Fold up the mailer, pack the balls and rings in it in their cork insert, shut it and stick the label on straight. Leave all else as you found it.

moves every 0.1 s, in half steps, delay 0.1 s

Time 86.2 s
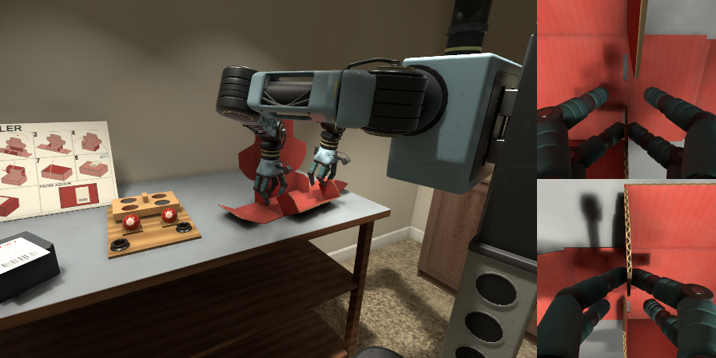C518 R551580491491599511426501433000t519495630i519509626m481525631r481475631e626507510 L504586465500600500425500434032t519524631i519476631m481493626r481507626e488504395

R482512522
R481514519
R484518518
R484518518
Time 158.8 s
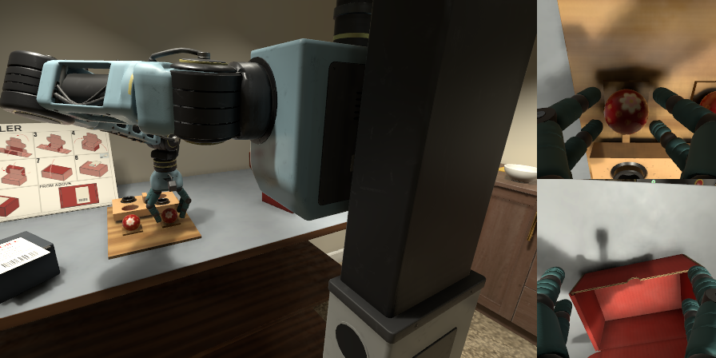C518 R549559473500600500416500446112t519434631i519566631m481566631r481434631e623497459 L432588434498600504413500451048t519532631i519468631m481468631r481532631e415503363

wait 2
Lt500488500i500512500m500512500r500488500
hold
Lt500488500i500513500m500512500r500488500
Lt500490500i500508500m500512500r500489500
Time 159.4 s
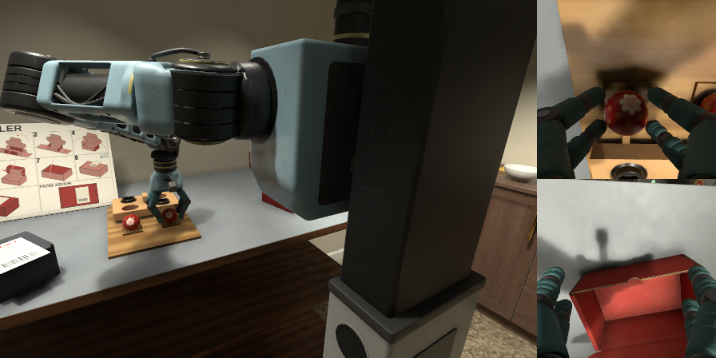C518 R549559473500600500416500446112t519434631i519566631m481566631r481434631e623497459 L432588433498600504413500451033t519524631i519475632m481474631r481525631e415503363

Lt500499499i500504498m500505498r500496498
Lt500497498i500508496m500509496r500491497
L500478500e501486503
L500436500i500507498
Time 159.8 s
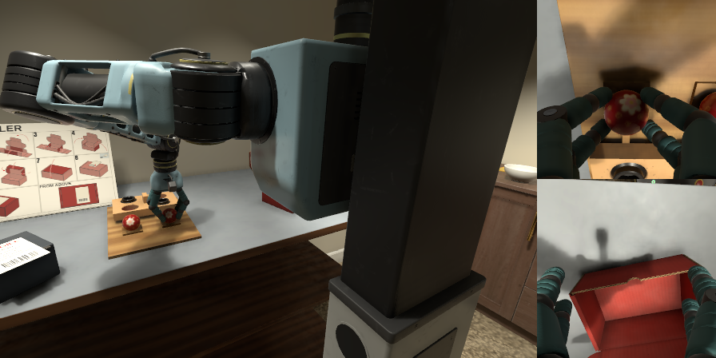C518 R549559473500600500416500446112t519434631i519566631m481566631r481434631e623497459 L432588433498600504413500451025t519521631i519479631m481477632r481523631e415503363

L491412516i500506498
L476416541m500508498
L458440570t499496499i500508498m500510498r500489497
L448470588t499495498i500509497m500511497r500488496
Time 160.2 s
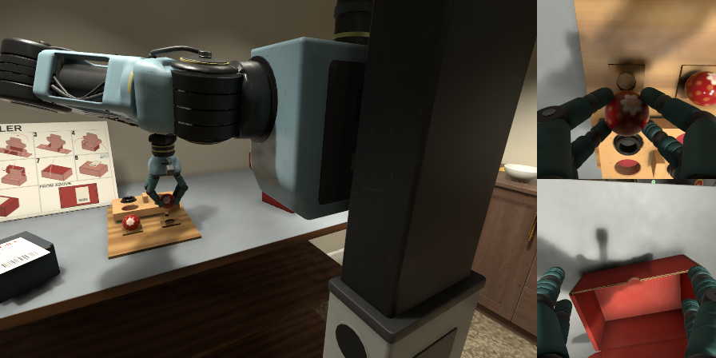C518 R549559473500600500416500446112t519434631i519566631m481566631r481434631e623496459 L430576436498600505413500451024t519520630i519480630m481478631r481523631e415499362

L443488597i500510497r500487495
L442496601500500500500
L444506593t500495499m500512496r500488496
L451522585499502502500
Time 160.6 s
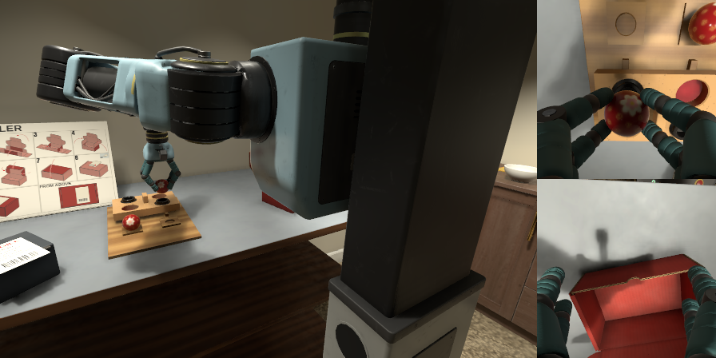C518 R548559473500600500416500446112t519434631i519566631m481566631r481434631e623496459 L420572453499600503413500451024t519520630i519480630m481478631r481522631e420500376

L464528560
L481520532
hold
hold
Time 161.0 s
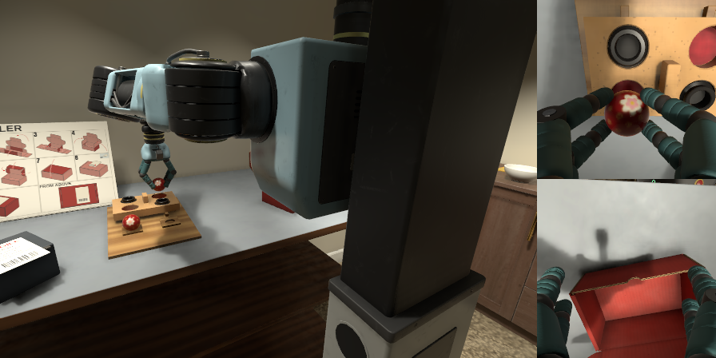C518 R549559473500600500416500446112t519434631i519566631m481566631r481434631e624496459 L413576466499600502412500452024t519520630i519480630m481478631r481522631e429506390

hold
hold
hold
L501518498500498500500
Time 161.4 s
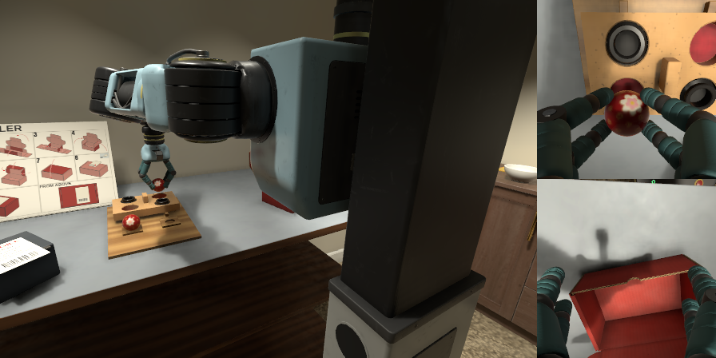C518 R549559473500600500416500446112t519434631i519566631m481566631r481434631e624496459 L413576466498600503412500452024t519520630i519480630m481478631r481522631e430506390

L499534497
L501540498
L501532498
hold
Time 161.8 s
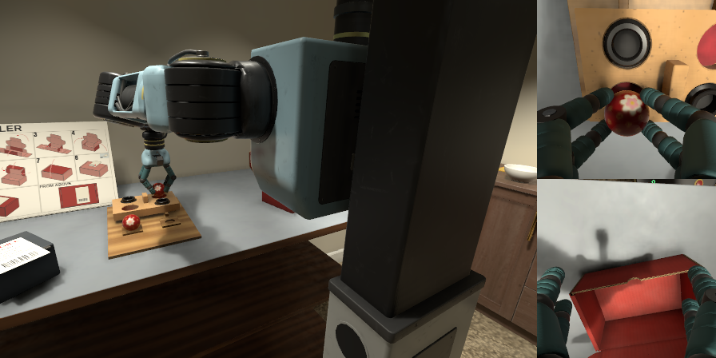C518 R549559473500600500416500446112t519434631i519566631m481566631r481434631e624496459 L413581466498600503413500451024t519520630i519480630m481478631r481522631e431508391

hold
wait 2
L501498498
Lt500496499i500507498m500509497r500490497
Lt500499499i500502499m500503499r500497499
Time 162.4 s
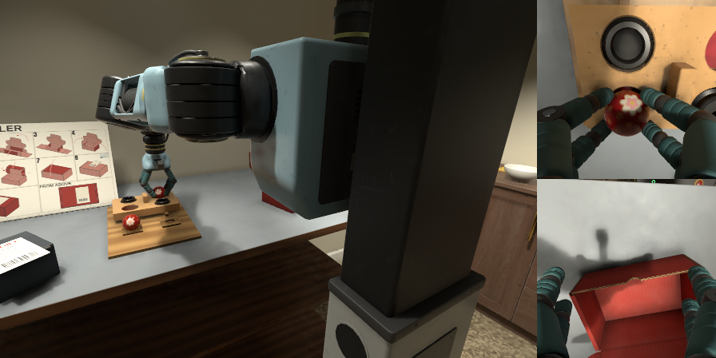C518 R549559473500600500416500446112t519434631i519566631m481566631r481434631e624496459 L413583466498600503413500451024t519520630i519480630m481478631r481522631e431510392

L501494496t500501500i500499500m500499500r500501500
L501484496t500503500i500497500m500497500r500503500
L500470494t500505500i500495500m500495500r500505500
L499452479t500510501i500490500m500492500r500508500
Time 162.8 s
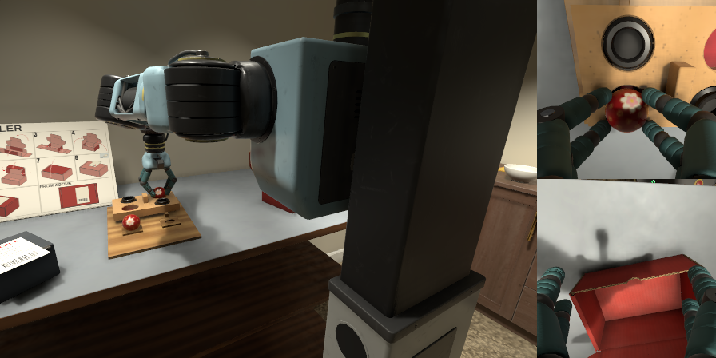C518 R549559473500600500416500446112t519434631i519566631m481566631r481434631e624496459 L413582466498600503413500451028t519522630i519478630m481476631r481524631e431509392

L497444457r500506500
L496456429503500499500
L494478403e441466405
L494492391
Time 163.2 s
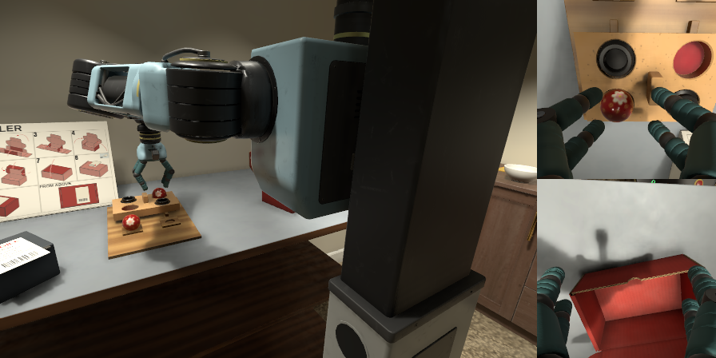C518 R549559473500600500416500446112t519434631i519566631m481566631r481434631e624496459 L412574458498600504413500451045t519531631i519470630m481469631r481531631e424503383

L493498386
L493500386500500500500
L493500386
L495504387
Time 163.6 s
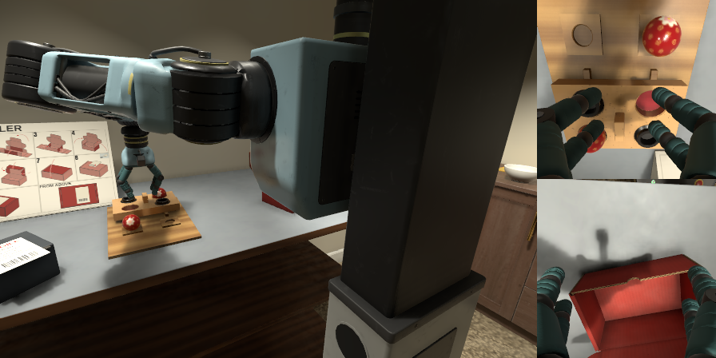C518 R549559473500600500416500446112t519434631i519566631m481566631r481434631e624496459 L411573438497600505413500451046t519531631i519469630m481469631r481531631e415499364

L494504395
L496504427
hold
hold
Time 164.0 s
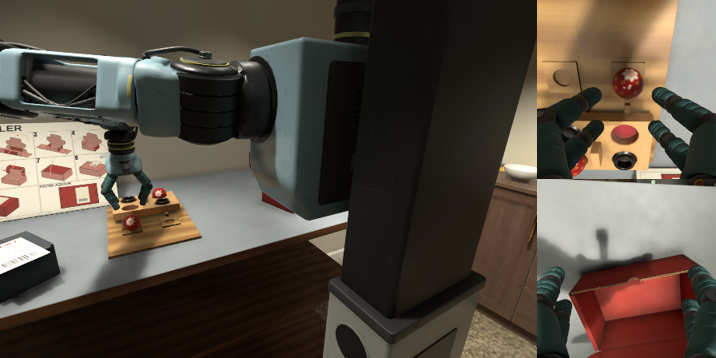C518 R548559473500600500416500446112t519434631i519566631m481566631r481434631e623496459 L410574422497600505413500451046t519531631i519469630m481469631r481531631e412500346

hold
hold
L504540495t499501500i500499500m500499500r500502500
L504576493
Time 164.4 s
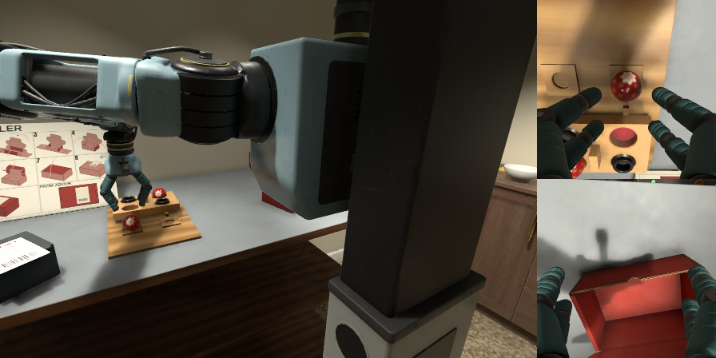C518 R548559473500600500416500446112t519434631i519566631m481566631r481434631e623496459 L410574422498600505413500451046t519531631i519469630m481469631r481531631e412500345

L504582495
L501556498
L501526498
hold
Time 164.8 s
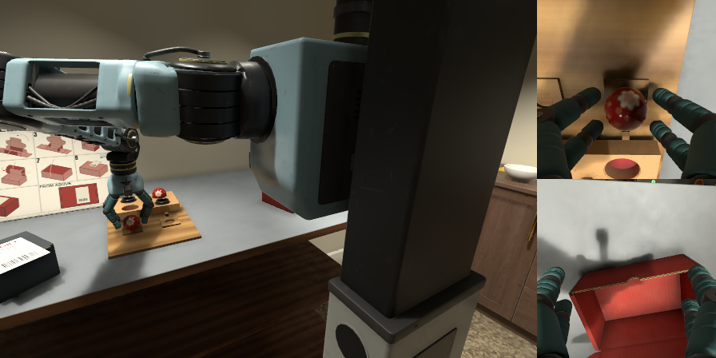C518 R548559473500600500416500446112t519434631i519566631m481566631r481434631e623496459 L410587421498600504413500451048t518532631i519468630m481468631r481532631e412504347

hold
hold
hold
Lt500494500i500505500m500506500r500495500
Lt500488500i500511500m500512500r500488500
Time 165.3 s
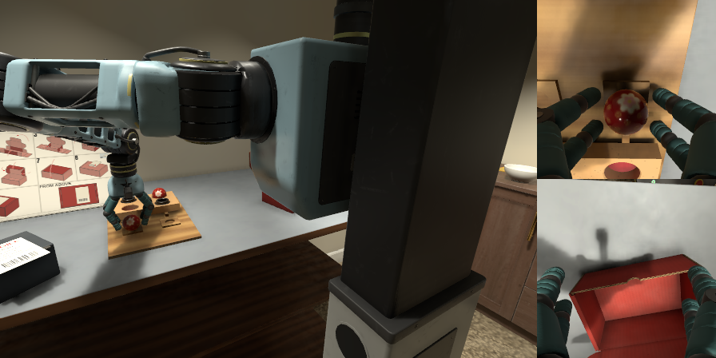C518 R548559473500600500416500446112t519434631i519566631m481566631r481434631e623496459 L410588421498600504413500451048t518532631i519468630m481468631r481532631e412504347

Lt500488500
Lt500488500i500511500m500512500r500489500
Lt500498500i500510500m500501500r500490500
Lt500498499i500502499m500505498r500497499
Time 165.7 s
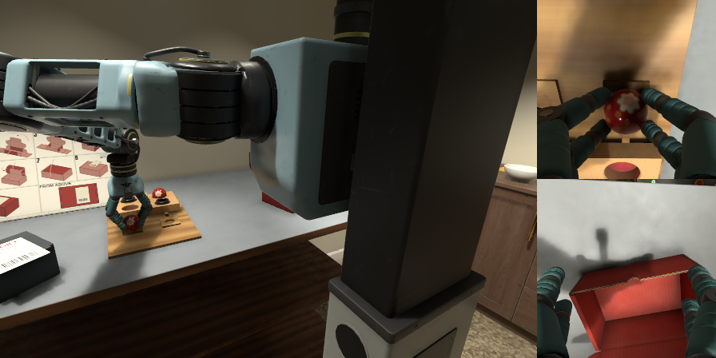C518 R549559473500600500416500446112t519434631i519566631m481566631r481434631e623496459 L410588421498600504413500451027t518521632i519478631m481477632r481522631e412504347

Lt500495497i500507497m500510496r500493497
Li500506497
L501494498
L501462498m500508498e501482496
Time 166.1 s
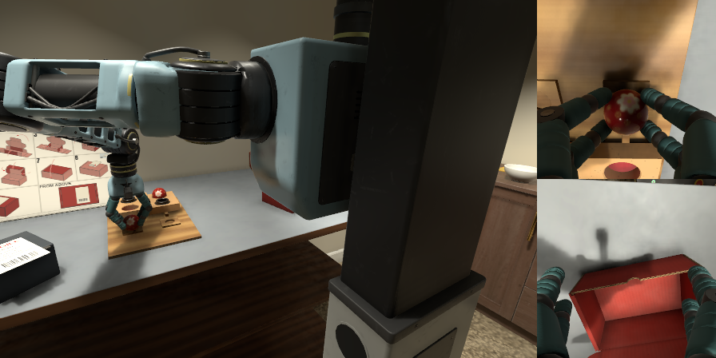C518 R548559473500600500416500446112t519434631i519566631m481566631r481434631e623496459 L410588421498600504413500451026t518521630i519479630m481478631r481522630e412504347

L499428504
L491414522
L479422544t500495499i500507498m500510497r500492498
L467450569498500499500t500494499i500509498m500511497r500491498
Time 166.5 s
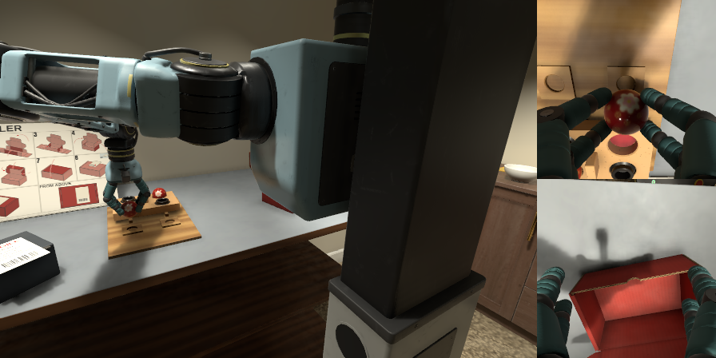C518 R549559473500600500416500446112t519434631i519566631m481566631r481434631e623497459 L409576424497600505413500451026t519520630i519479630m481478631r481522630e412501346

L460478584t500493498i500510497m500513496r500489497
L463508581498500499500
L469526568
L481526540
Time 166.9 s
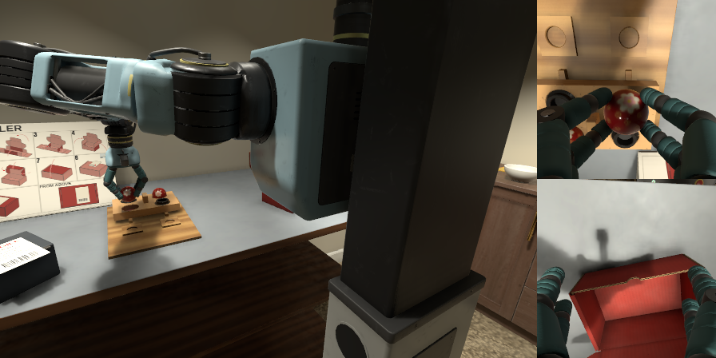C518 R548559473500600500416500446112t519434631i519566631m481566631r481434631e623497459 L402573438499600503413500451025t519520630i519479630m481478631r481521630e414500360

hold
hold
hold
hold
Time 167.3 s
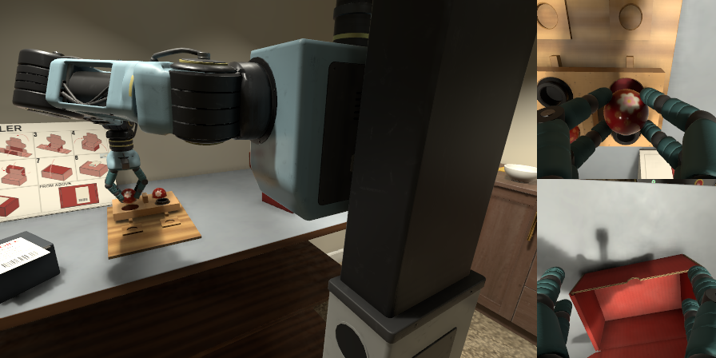C518 R548559473500600500416500446112t519434631i519566631m481566631r481434631e624497459 L400576441498600503413500451025t519520630i519479630m481478631r481521630e416502367

L501516498
L501532498
L501538498
L501530498
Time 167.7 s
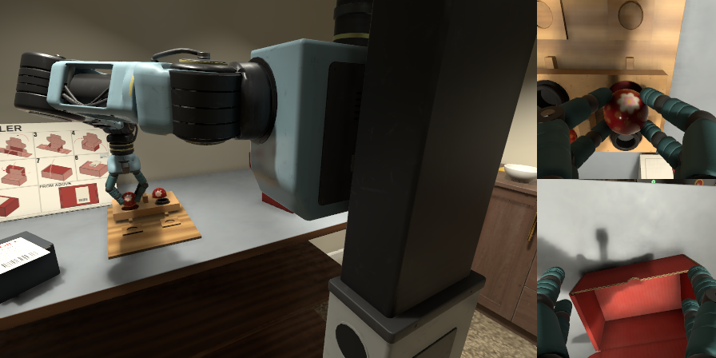C518 R549559473500600500416500446112t519434631i519566631m481566631r481434631e624497459 L400580441498600503413500451025t519520630i519479630m481478631r481521630e416503367

L503516499500502500500
hold
hold
hold
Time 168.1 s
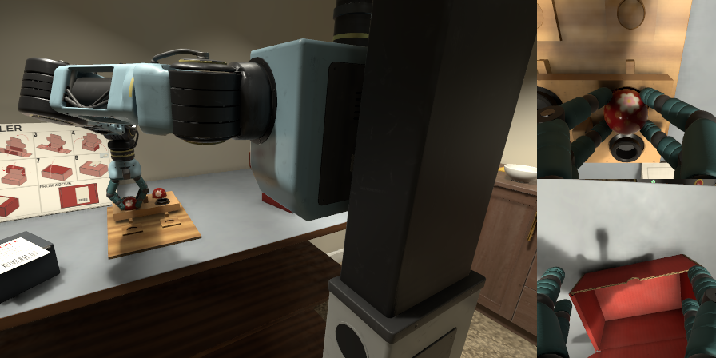C518 R549559473500600500416500446112t519434631i519566631m481566631r481434631e624497459 L400583441498600503412500452025t519520630i519479630m481478631r481521630e416505368

Lt500495499i500508498m500509498r500492498
L501494498t500498499i500503499m500503499r500497499
L501484498t500501500i500499500m500499500r500501500
L502470501t500503500i500497500m500497500r500503500
L509450511502500501500t500503500i500497500m500497500r500503500
L518436529505500504500t500503500
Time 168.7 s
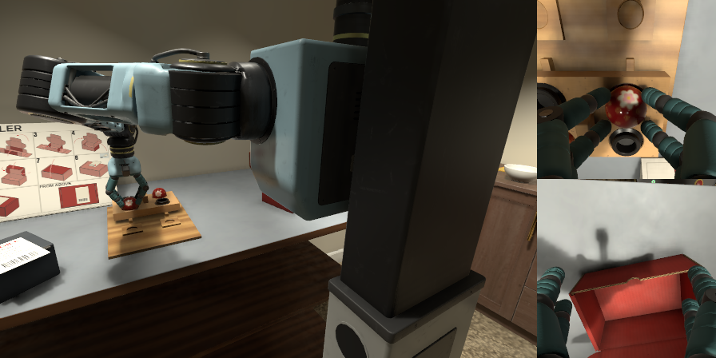C518 R548559473500600500416500446112t519434631i519566631m481566631r481434631e624497459 L400580442498600503413500452029t519522630i519477630m481476631r481523631e416504367

L531446554507500504500t500503500i500498500m500498500r500502500
L538464569507500504500i500498500r500502500
L533484555t500502500m500499500e522492549
L518494527
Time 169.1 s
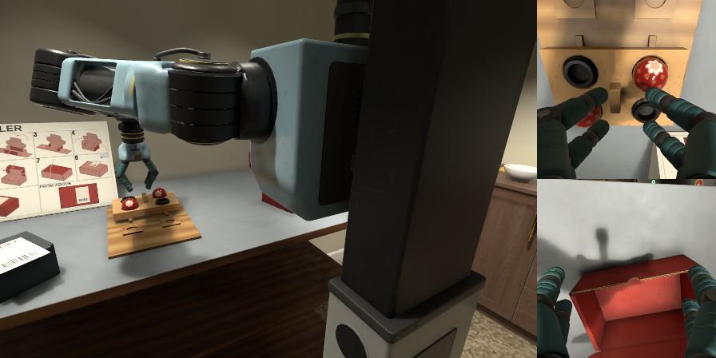C518 R549559473500600500416500446112t519434631i519566631m481566631r481434631e623497459 L405571452496600507412500452035t519525630i519475630m481474631r481526631e418501372

hold
hold
hold
hold
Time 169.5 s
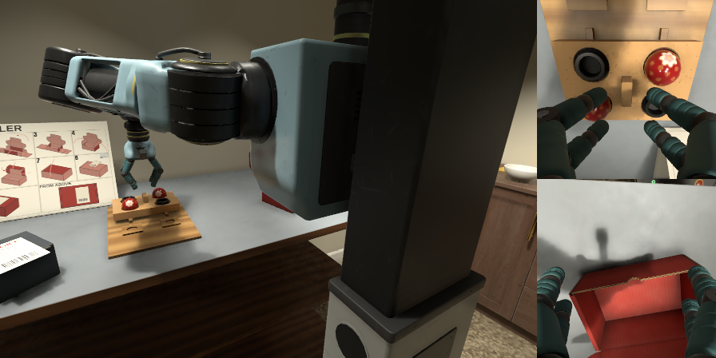C518 R549559473500600500416500446112t519434631i519566631m481566631r481434631e624497459 L407571453496600507413500452036t519526630i519474630m481474631r481526631e419500375

hold
L500526500t499491500i500504500m500505500r500496500
L499552502
L500558500t500496500
L500544500t500497500i500504500m500504500r500496500
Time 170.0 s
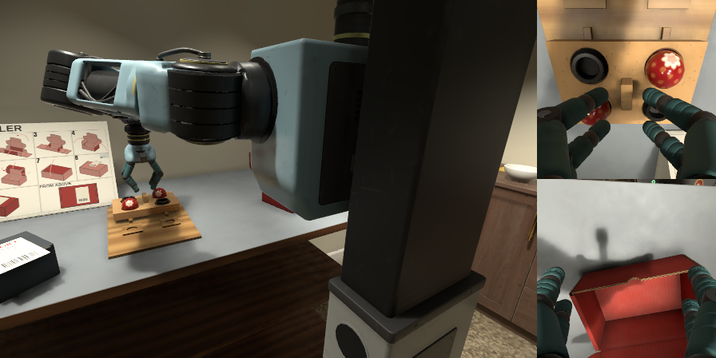C518 R549559473500600500416500446112t519434631i519566631m481566631r481434631e624497459 L406575454496600507412500452028t518520630i519476630m481477631r481524631e420502376

L501524498t500499501i500504501m500504501r500496501
Lm500504501
Lt500501500i500501500m500501500r500499500
Lt500496499i500505498m500506498r500494498
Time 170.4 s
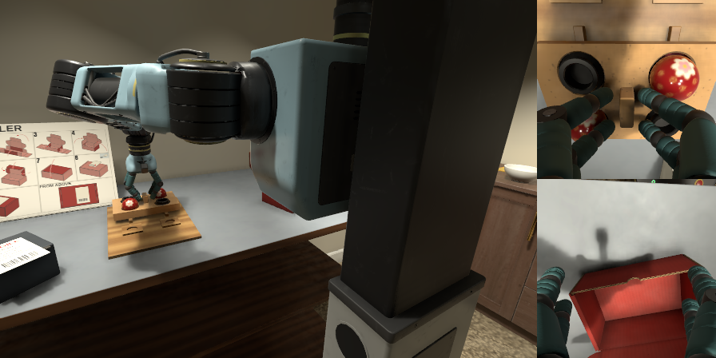C518 R549559473500600500416500446112t519434631i519566631m481566631r481434631e624497459 L406581454496600507412500452022t518518631i519480631m481481631r481520631e420504377

Lt500499500i500502500m500501500r500498500
Lt500496500i500504500m500505500r500495500
Lt500496501
Li500504500m500505500r500496500
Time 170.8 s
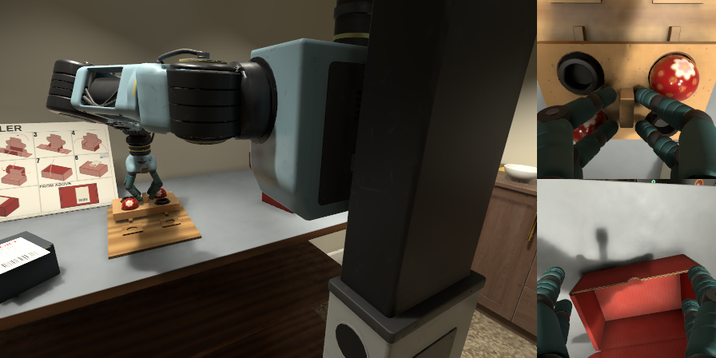C518 R549559473500600500416500446112t519434631i519566631m481566631r481434631e624497459 L406581454496600507412500452017t518516631i519483631m481484631r481517631e420504377

Lt500495500i500504500m500505500r500496500
Lt500500499i500504500m500500499r500495500
Lt500496498i500503499m500505498r500496499
Lt500492497i500511496m500512495r500489496
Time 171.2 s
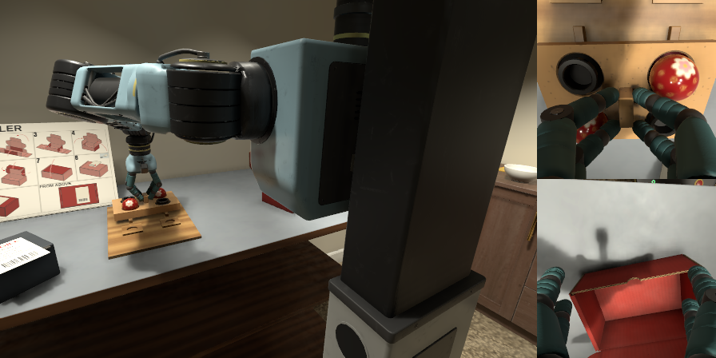C518 R549559473500600500416500446112t519434631i519566631m481566631r481434631e624497459 L406581454496600507412500452012t518513632i519485631m481487632r481514631e420504377

Lt500487495i500517492m500519492r500483492
Lt500487494i500519491m500520490r500482491
L503490499
L503478499t500488495m500519491
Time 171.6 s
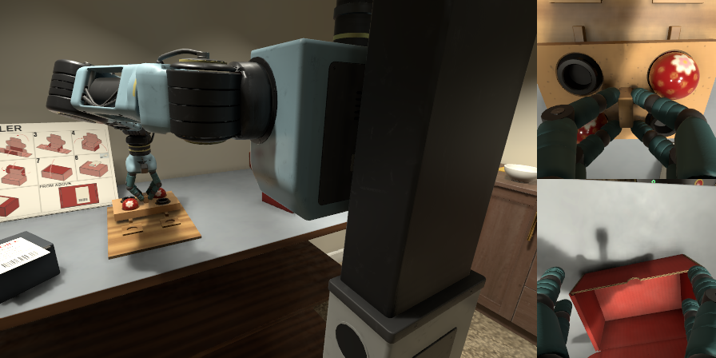C518 R549559473500600500416500446112t519434631i519566631m481566631r481434631e624497459 L406581454496600507412500452009t519511631i519487631m481488631r481512631e420505377

L501448498
L504422493
L513408479
L522416459
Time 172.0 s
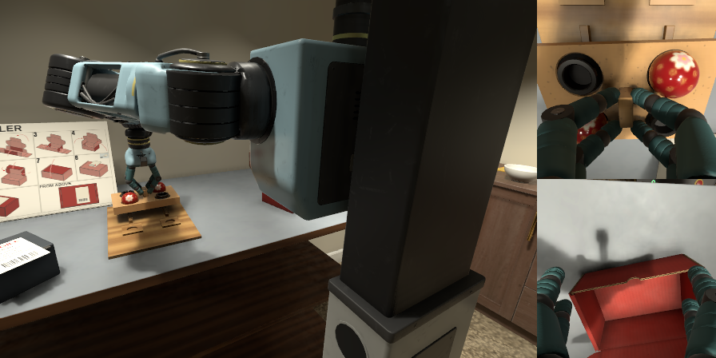C518 R548559473500600500416500446112t519434631i519566631m481566631r481434631e624497459 L406574454496600507412500452009t519511631i519487631m481488631r481512631e420501376

L535438438
L543462421
L548478412
L549484409e484488419
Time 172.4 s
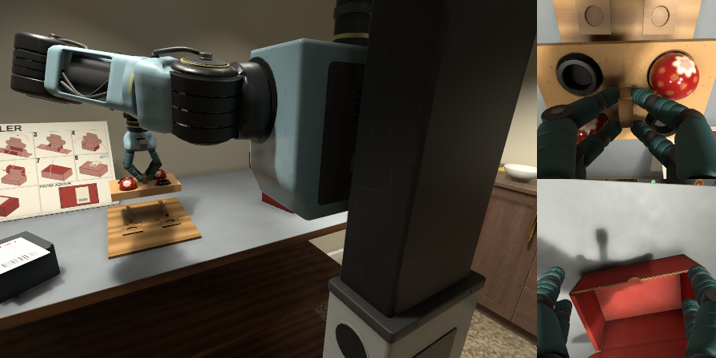C518 R549559473500600500416500446112t519434631i519566631m481566631r481434631e624497459 L412562445495600508412500452009t519511631i519487631m481488631r481512631e416496364

L551486409
L549486415
L534490440
hold
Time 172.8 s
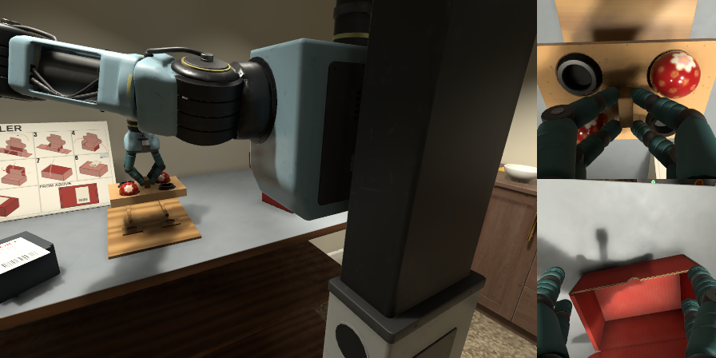C518 R548559473500600500416500446112t519434631i519566631m481566631r481434631e624497459 L420560429495600508412500452009t519511631i519487631m481488631r481512631e413494349

hold
L503498499
hold
hold
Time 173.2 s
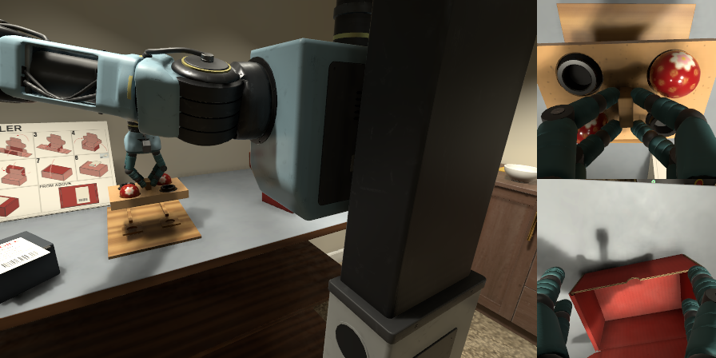C518 R548559473500600500416500446112t519434631i519566631m481566631r481434631e623497459 L422560426496600508413500452009t519511631i519487631m481488631r481512631e413495346

B499495502
B498485506
B498474511
B497464515
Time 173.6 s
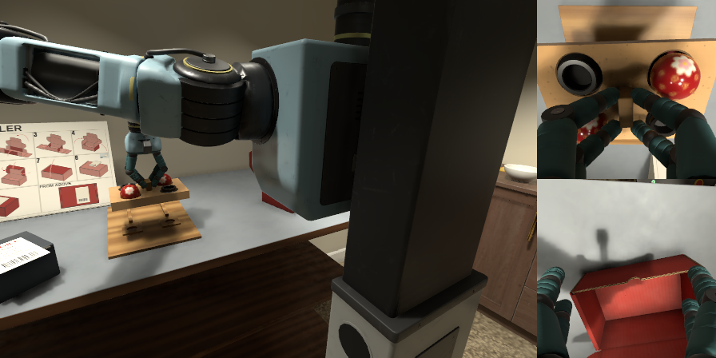C518 R549558474501600500416501445112t519434631i519566631m481566631r481434631e625497460 L423560425496600508413500451009t519511631i519487631m481488631r481512631e416495346

B496456518
B495448522
B495442524
B495438526
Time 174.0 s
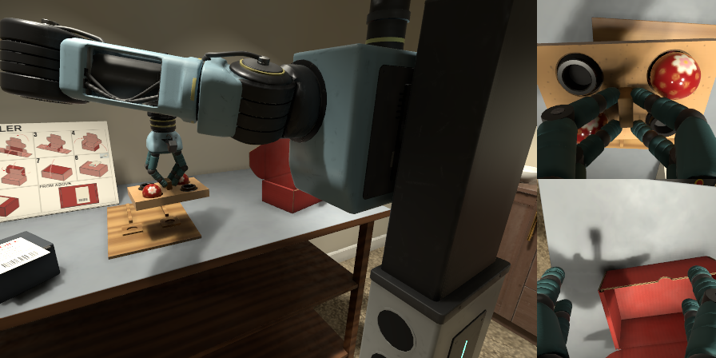C518 R560559482500600500419500441112t519434631i519566631m481566631r481434631e636497472 L437560427495600507416500446009t519511631i519487631m481488631r481512631e433495347

B495436527
B495434528
B495434528
Lt500489496i500519491r500482491 B495437527
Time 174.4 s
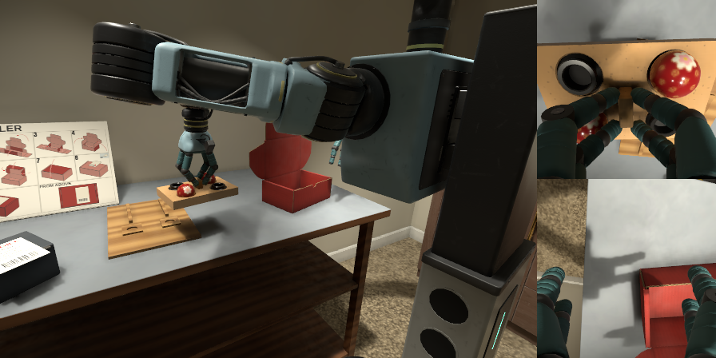C518 R575559496500600500424500435112t519434631i519566631m481566631r481434631e652497492 L457560431495600507420500440009t519511631i519487631m481488631r481512631e459495351

B495442524
B495448522
B496455519
B497463516
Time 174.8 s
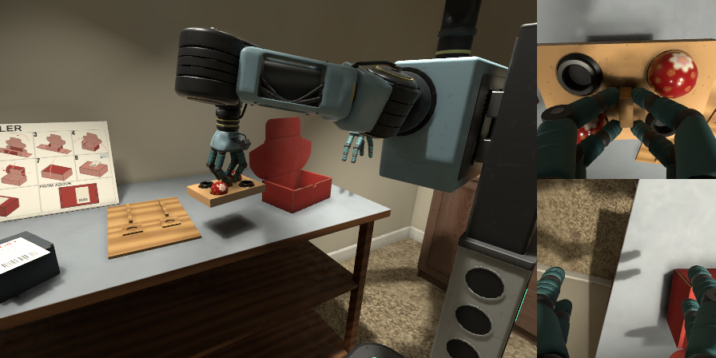C518 R589559509500600500430500429112t519434631i519566631m481566631r481434631e664497511 L475560436494600506425500434009t519511631i519487631m481488631r481512631e483495356

B498472511
B498483507
B499493503
hold
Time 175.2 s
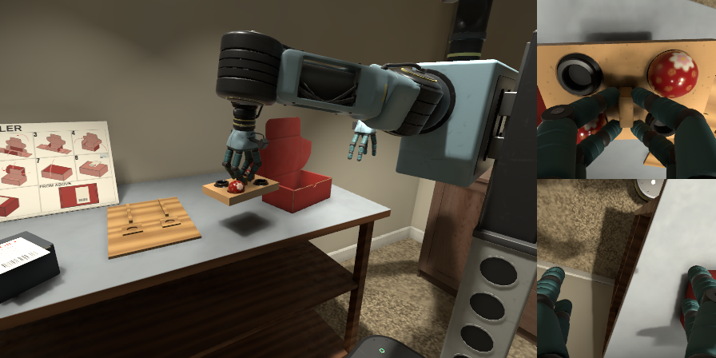C518 R595559517500600500432500427112t519434631i519566631m481566631r481434631e670497521 L484560439494600506427500431009t519511631i519487631m481488631r481512631e495495359

hold
hold
hold
hold
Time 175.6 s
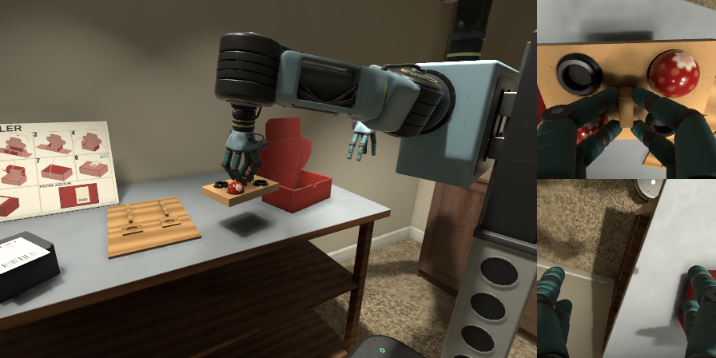C518 R594559516500600500432500426112t519434631i519566631m481566631r481434631e670497521 L483560438494600506428500431009t519511631i519487631m481488631r481512631e495495359

R487492500499486502500t500512500i500488500m500488500r500512500 L525496508
R470482501500470506500 L544496519
R459478503499460508500t500511500i500489500m500489500 L566496543500498500500
R458478505499458508500t500510499i500490499m500490499r500509499 L576498565
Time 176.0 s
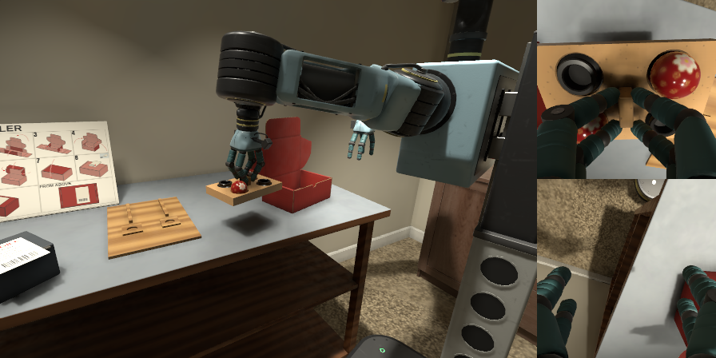C518 R592557516499600500438499421100t519443632i519558632m481558632r481442632e669496522 L487560440494600506428500431009t519511631i519487631m481488631r481512631e495495361

R458478507499458508500t500511499i500489499m500490499r500510499 L583498580i501520490m501518492
R458478505499458508500t500511500i500489500m500489500r500510500 L584498584e499484599
R456476505499458508500t500512500i500488500m500488500r500511500 L584498584e507480601
R457476503499460508500t500513500i500488500m500488500r500512500 L582500584
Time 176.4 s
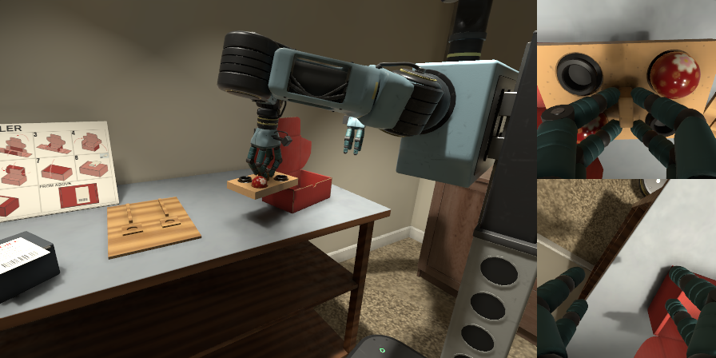C518 R584554518494600498461496408075t519455631i519546631m481547631r481453631e663494523 L501560453494600505428499430009t519511631i519487631m481488631r481512631e494492375

R457476503499460508500t500512500i500488500m500488500r500511500 L582500584503498499500
R457476503499458508500t500512500i500488500m500488500r500511500 L582500584
R458476505499458508500t500505500i500489500m500488500r500512500 L582498584
R456476505499458508500t500505500i500495500m500495500r500506500 L582498584
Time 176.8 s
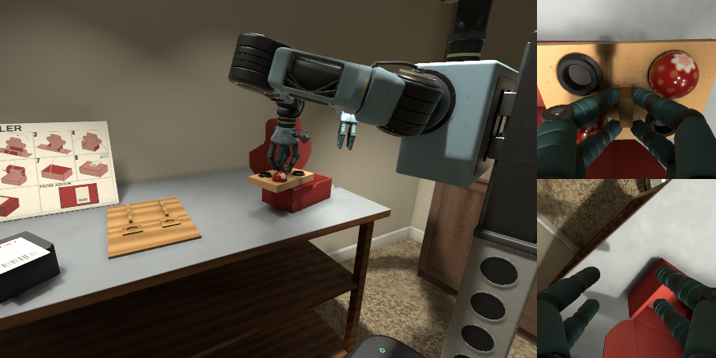C518 R575549518491599496486494401048t519469631i519533631m481534631r481465631e657492524 L516561468494600505429500430009t519511631i519487631m481488631r481512631e497490394

R457478503499460508500t500503500i500495500m500495500r500506500e466486501 L583498582
R457478503499460508500i500496499m500496499r500503499e466490501 L578498578
R457476503499458510500t500507498i500489497m500489497r500511497e464492501 L554498553
R457476503499458508500t500501500i500499500m500499500r500502500 L528498524
